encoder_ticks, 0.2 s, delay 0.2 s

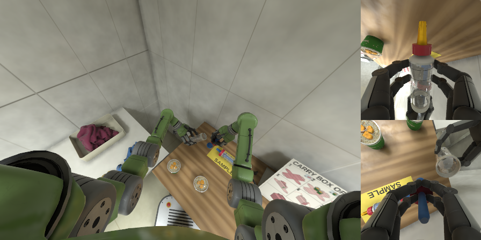R joints 9 -13 55 68 77 -141 18, 486 -169 190, 3 35 -93, 81 54 23, 0, tips 19 -4 146, 18 9 146, -18 17 147, -18 -13 147. L joints -6 18 32 29 88 -114 -150, 510 -39 128, -26 -74 -62, 96 -23 -13, 40, tips 19 29 146, 18 -27 146, -18 -28 145, -18 29 146. Torso joints 835. Base. Camera 109 8 874, 60 7 -80, 12 -99 0
2146,1898,2673,2823,2925,439,2256,0,19,-4,146,18,9,146,-18,17,147,-18,-13,147,1982,2252,2407,2382,3045,745,345,40,19,29,146,18,-27,146,-18,-28,145,-18,29,146,835,0,0,2048

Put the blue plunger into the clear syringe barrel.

2250,1980,2732,2724,3251,277,2013,0,19,-1,145,18,4,145,-18,12,145,-18,-8,145,1981,2265,2369,2401,3042,751,338,25,19,8,139,17,2,135,-19,0,135,-19,-1,135,843,0,0,2048
